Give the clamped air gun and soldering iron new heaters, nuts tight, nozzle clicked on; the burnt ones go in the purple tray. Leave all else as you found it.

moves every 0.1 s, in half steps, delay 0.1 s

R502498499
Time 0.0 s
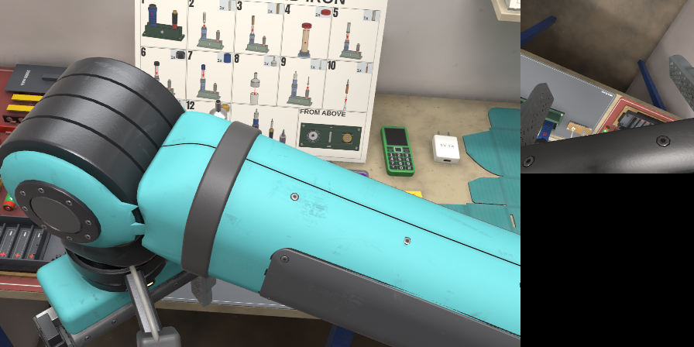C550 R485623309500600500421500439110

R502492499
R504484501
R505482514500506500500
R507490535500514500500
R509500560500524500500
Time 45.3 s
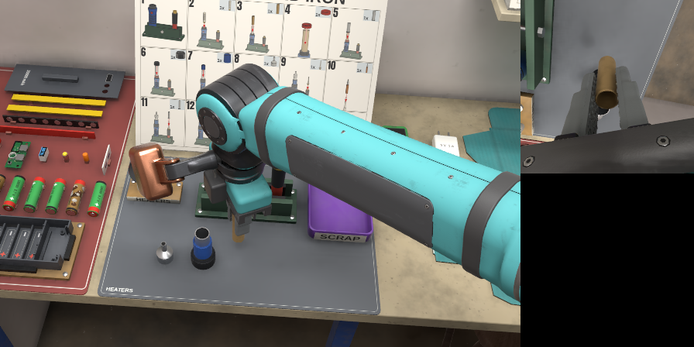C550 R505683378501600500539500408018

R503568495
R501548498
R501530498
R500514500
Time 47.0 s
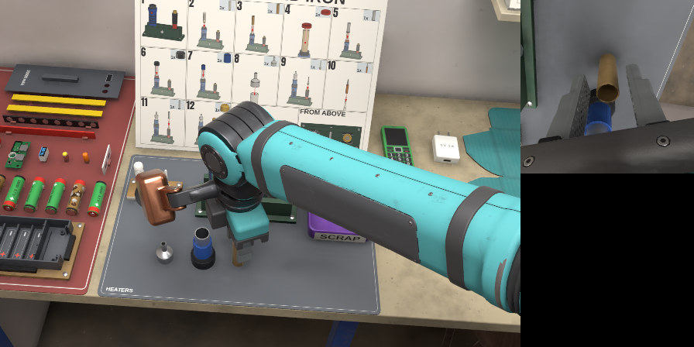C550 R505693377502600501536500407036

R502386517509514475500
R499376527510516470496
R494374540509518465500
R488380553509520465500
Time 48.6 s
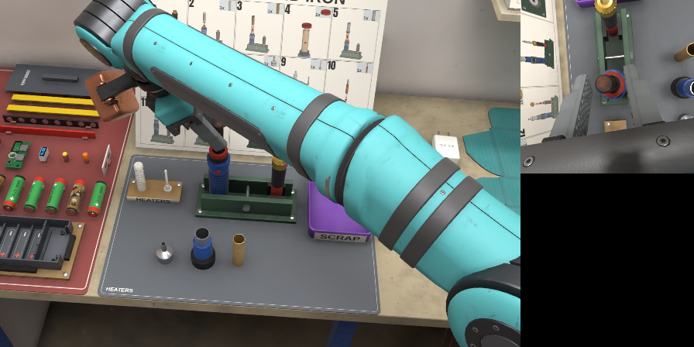C550 R497665406553585504507500400032

hold
hold
R502498501500500500476
hold
hold
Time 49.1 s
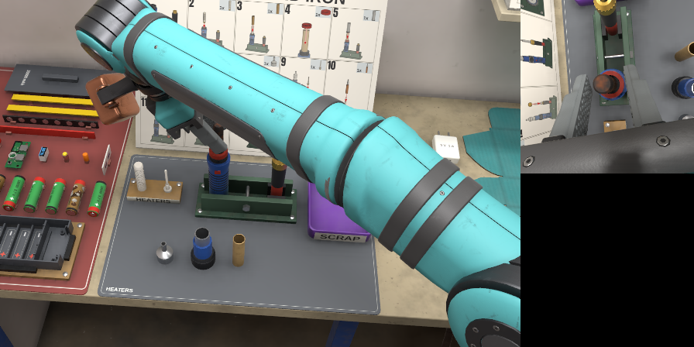C550 R497666406553585504507500400026

hold
R502490499
R502478499499500502500
R502458499
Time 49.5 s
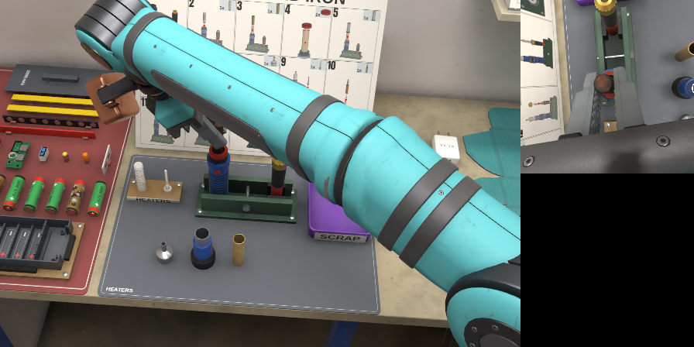C550 R497665406553585504507500400014

R502436501
R504426499501502504500
R508424500499504510500
R525430498499508518500
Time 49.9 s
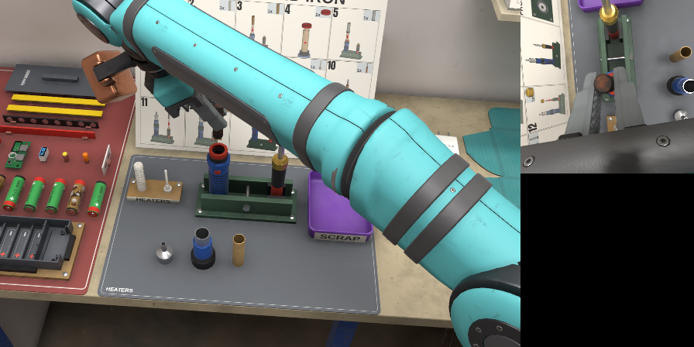C550 R497654406551586504507500400014

R548436500500512525500
R570446500500516531500
R587462500501518537500
R591482501502518540500
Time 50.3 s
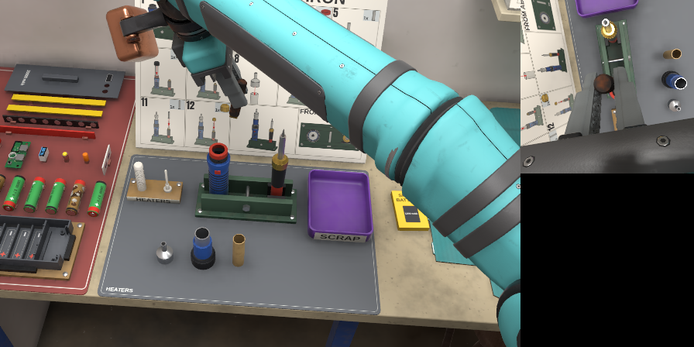C550 R506644406537593500499500400014

R591500501502518538500
R586512502504518538500
R582522503504518538500
R578530504506518539500
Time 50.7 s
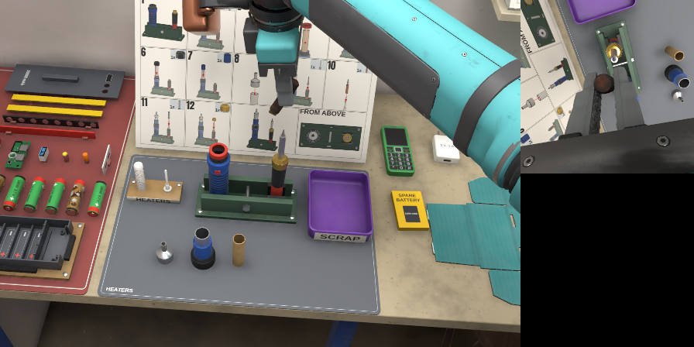C550 R522644407513599498487500401014

R572540502509518537500
R565548503509518537500
R561554504511518538500
R555562504511518536500
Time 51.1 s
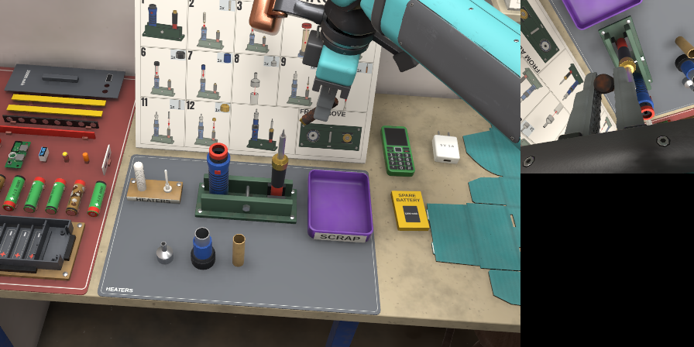C550 R535652408488599503476500403014

R548568504513518537500
R541574502513518537500
R536578503514520535500
R530584504516520535500
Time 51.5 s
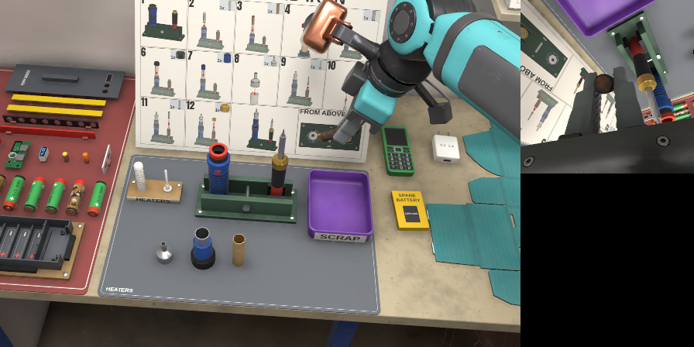C550 R543665409466593512465500406014

R524590504516518533500
R515592504516516533500
R510592503515516531500
R505580503514514524500
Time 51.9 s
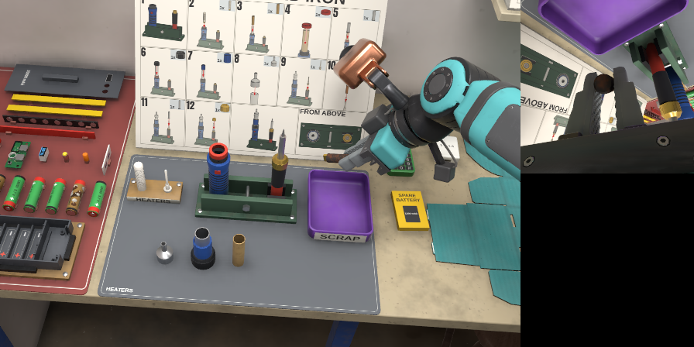C550 R547682410449583525455500411014

R504558501510510517500
R502532501506506508500
hold
R499502498502500501500
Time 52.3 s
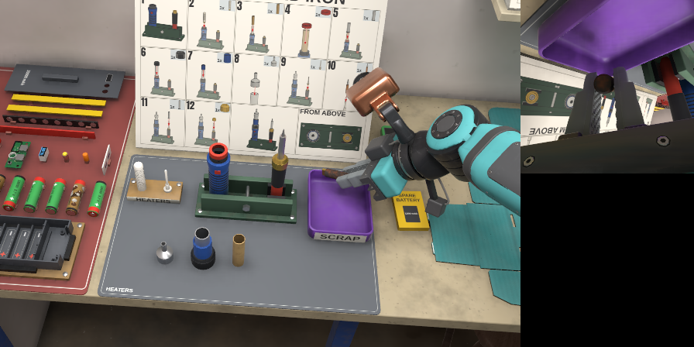C550 R548692411443575533450500414014

hold
hold
R501498498
R501504498
R501514498
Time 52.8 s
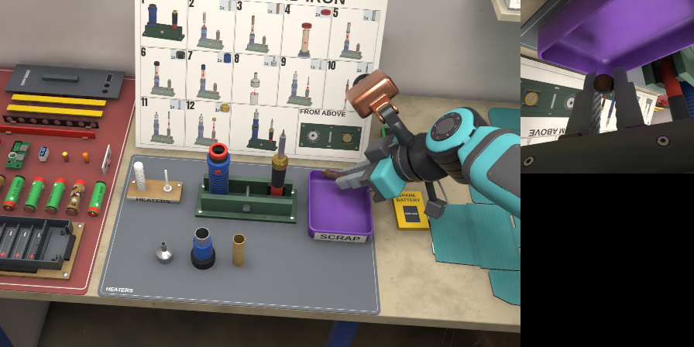C550 R548693411443575533450500414014

R501526498
R499536498
R499536496
R501528496
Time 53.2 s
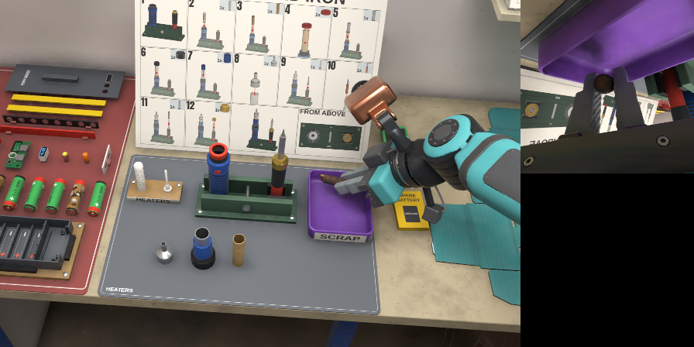C550 R548697411443575533450500413014

R501514498
R501506498
hold
R501498498
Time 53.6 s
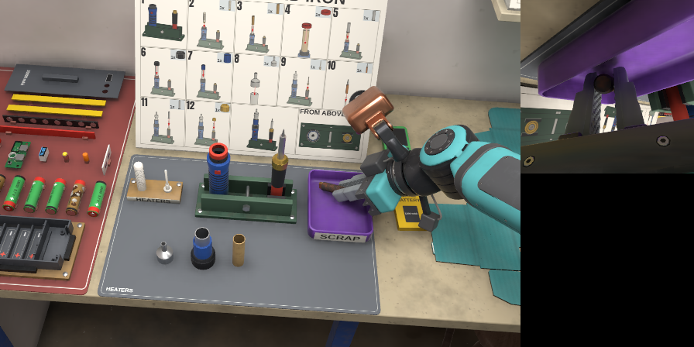C550 R548701411443575533450500413014

hold
hold
R501498498500500500511
hold
hold
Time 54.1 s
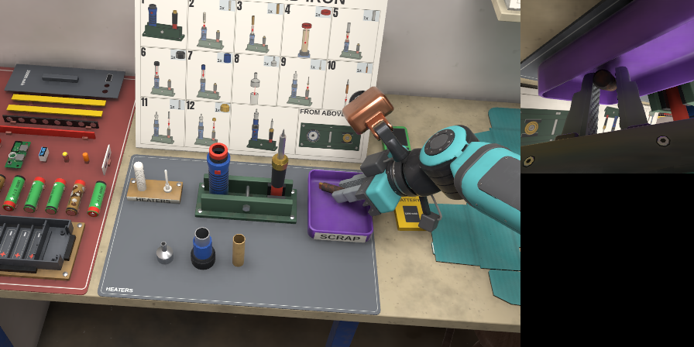C550 R548701411443575533450500413025

hold
R501490498
R501478498498502499500
R499454498496504493500
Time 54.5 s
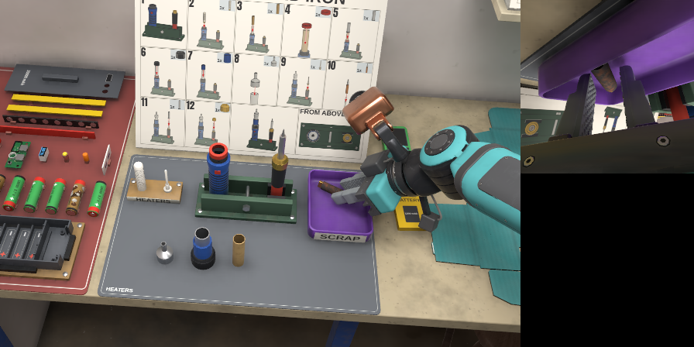C550 R548701411443575533450500413025

R495426497490508485500
R487404495486512476500
R479392492481514470500
R469392492478516467500
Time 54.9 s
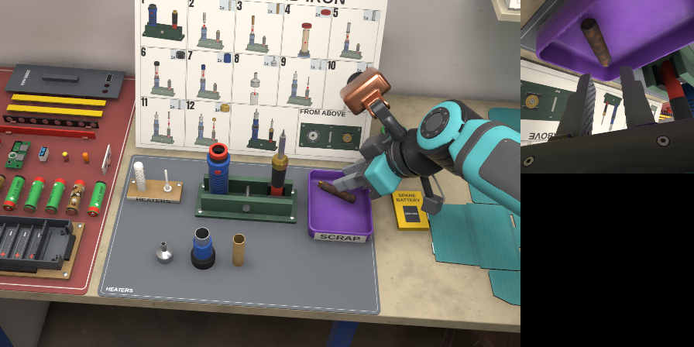C550 R547690410450581531446499416025

R463396492476518467500
R453404490476518467512
R447408488476518467500
R438412486473516468500
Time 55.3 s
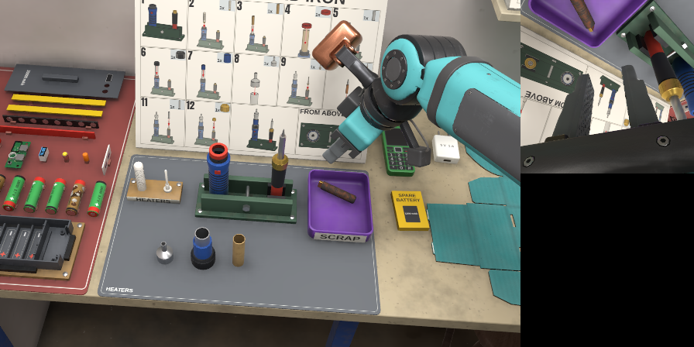C550 R540671409471593522437500422037

R427418485473516470500
R424434484474514474500
R427458485478512480500
R443488487483508485500
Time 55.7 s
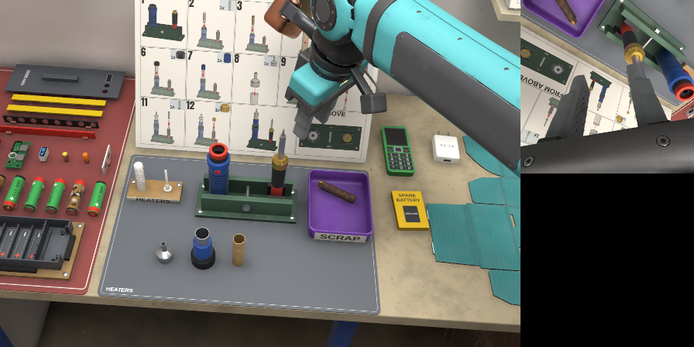C550 R528657407492599509430500429037

R465520491488506491500
R483544493
R495564497496502499500
R499572498
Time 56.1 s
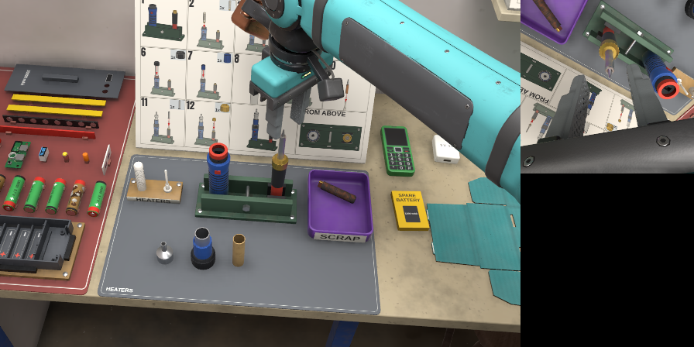C550 R520659405500600501426500432037

R501576498
R501568498
R501554498
R502536499
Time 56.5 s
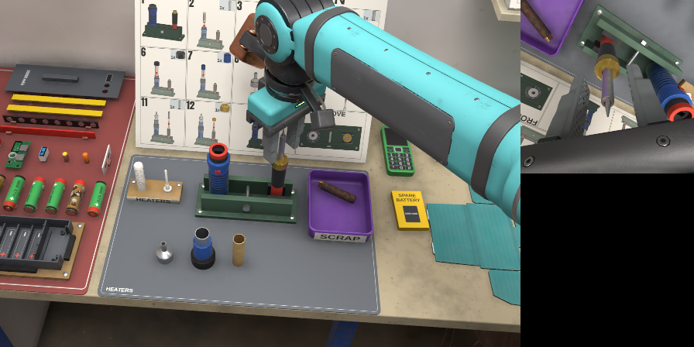C550 R520672405500600500426500432037

R502518499
hold
R501498498
hold
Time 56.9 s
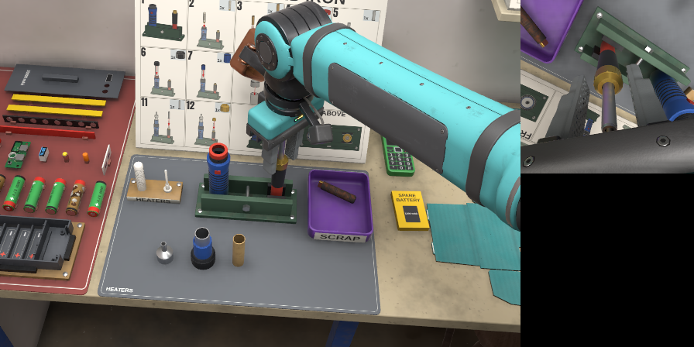C550 R520677405500600500426500432037

hold
hold
R501498498
R501498498501500498478
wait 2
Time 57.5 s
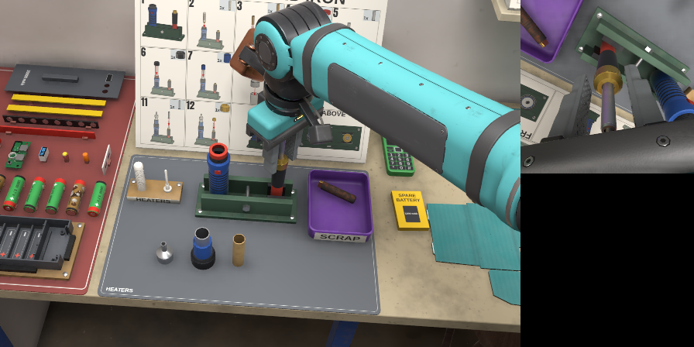C550 R520677405500600500426500432024

R501498498
R501498498500496500500
R501498498500478500500
R501498498500454500500
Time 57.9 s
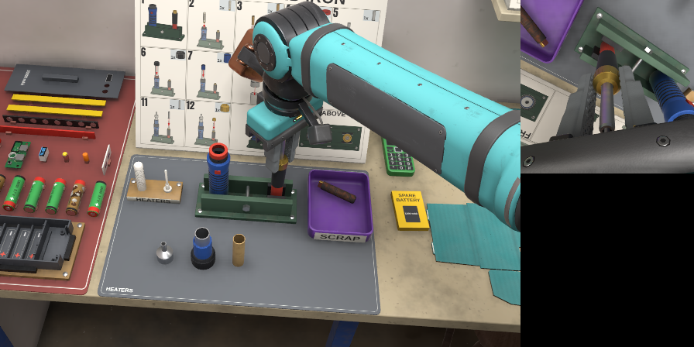C550 R520677405500600500427500431023

R501498498500420500500
R501498498500394500500
R501498498500380500500
R501498498499376502500
